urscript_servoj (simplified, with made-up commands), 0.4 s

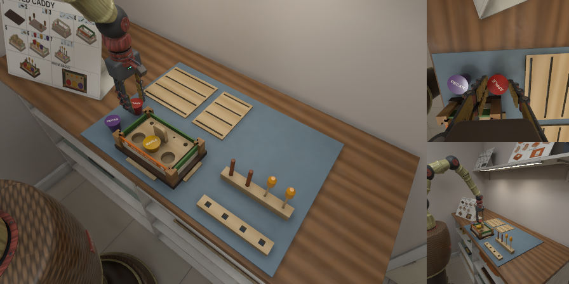R joints -40 19 37 88 0 35 -74, 461 361 66, 0 0 -100, 91 41 0, 48. Torso joints 312. Base. Camera 358 -326 695, 32 52 -79, 87 -49 3
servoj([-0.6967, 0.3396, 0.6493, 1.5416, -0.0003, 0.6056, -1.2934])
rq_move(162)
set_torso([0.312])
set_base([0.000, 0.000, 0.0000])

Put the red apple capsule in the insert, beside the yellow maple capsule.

servoj([-0.6810, 0.2252, 0.6109, 1.6024, 0.0002, 0.6980, -1.3094])
rq_move(179)
set_base([0.000, 0.000, 0.0001])
